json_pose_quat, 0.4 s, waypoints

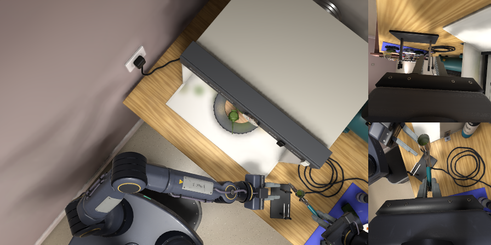R 444 -459 136, 6 45 -89, 91 -39 -14, 11. L 450 -324 65, 39 -78 -50, 90 45 0, 28. Camera 423 17 1190, 7 4 -100, 49 -87 0
{"right": {"position": [0.444, -0.459, 0.136], "rotation": [0.180, -0.818, -0.525, -0.151], "gripper": 0.011}, "left": {"position": [0.450, -0.324, 0.065], "rotation": [0.425, 0.456, 0.736, -0.263], "gripper": 0.028}}

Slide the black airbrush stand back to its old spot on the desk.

{"right": {"rotation": [0.180, -0.818, -0.524, -0.151], "gripper": 0.000}}
